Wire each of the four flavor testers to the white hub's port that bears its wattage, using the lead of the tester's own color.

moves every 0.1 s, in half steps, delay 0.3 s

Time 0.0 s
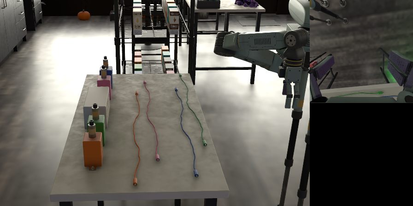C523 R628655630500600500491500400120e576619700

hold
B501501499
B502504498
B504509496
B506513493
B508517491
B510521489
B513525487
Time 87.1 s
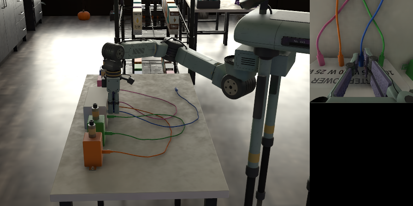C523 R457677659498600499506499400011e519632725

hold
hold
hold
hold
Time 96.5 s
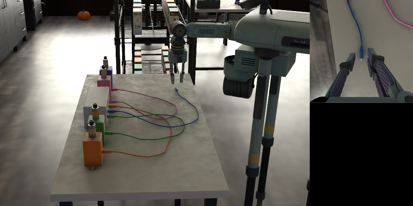C523 R526678740500600502400501491024e615624751

R500524500e502506502
Re500498500
R500502500
hold
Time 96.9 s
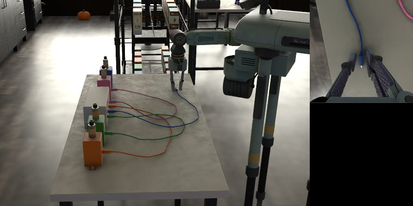C523 R526685740500600502400500491024e616628752

R500500500500500500476
hold
hold
hold
hold
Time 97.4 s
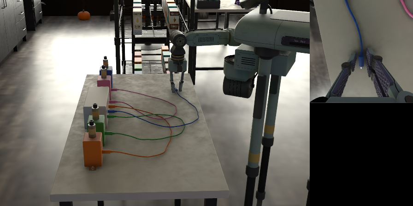C523 R526685740500600502400500491019e616628752

hold
hold
hold
hold
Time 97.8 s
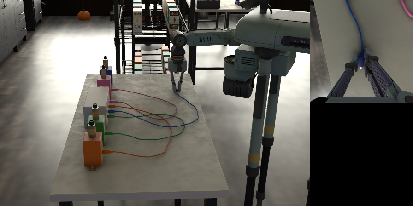C523 R526685740500600502400500491011e616628752

hold
R500482500500494500500
R500464500500488502500
R500450500498480502500
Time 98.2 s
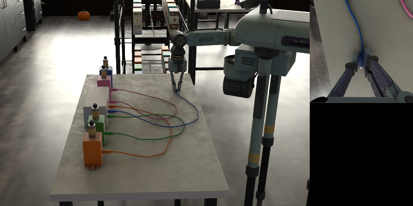C523 R526685740500600502400500491011e616628752

R496442502498470504500
R486444503498464504500e490494501
R472448505498462504500e476492504
R457464508498464504500
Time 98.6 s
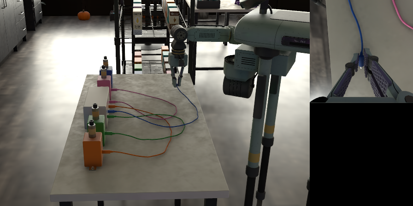C523 R526673740496600501404497473011e617627751

R445478509498464504500
R439490510498464504500
R437498510499464506500
R439500512497464506500e445514513
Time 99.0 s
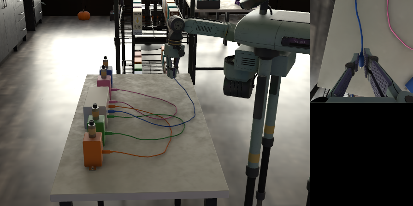C523 R518667742494600498413494451011e609626753

R437500512496464504500e443512512
R437500510498464504500e438510508
R437502510498464504500e438514506
R439500510496464504500e440514504
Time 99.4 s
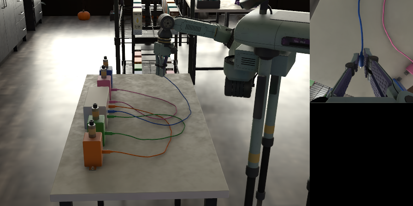C523 R504666744492599494430490430011e596629757

R439500510496464504500e442514502
R439500510496464504500e438510498
R439500512496464502500
R439500512496464502500
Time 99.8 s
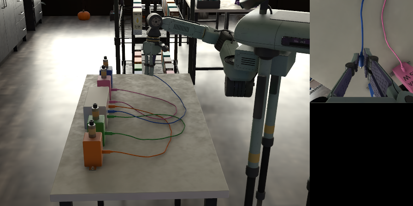C523 R489666747492599488455485412011e582632758

R437502512496464502500
R439506512496466502500e432496483
R441512514496464502500e438484478
R448520519496464502500e442490478
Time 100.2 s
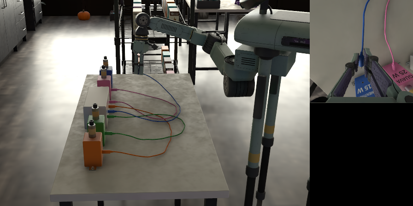C523 R478666749494598483477482404011e567635756

R454532525496466502500
R465540528498480502500
R472542525
R477528516
